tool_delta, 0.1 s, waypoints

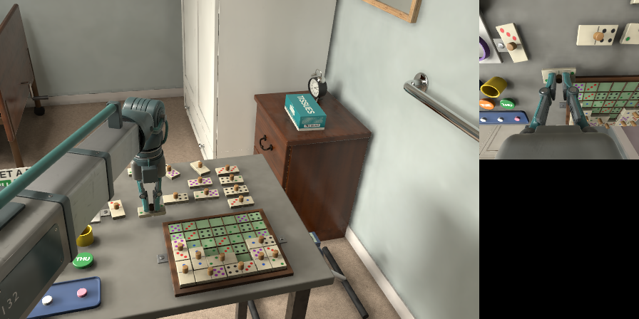R -177 631 779, 0 100 0, 96 0 28, 11. Base. Camera 1485, 2 54 84, 100 -4 0

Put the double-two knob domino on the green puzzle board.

R485516470500500474496 B500500500
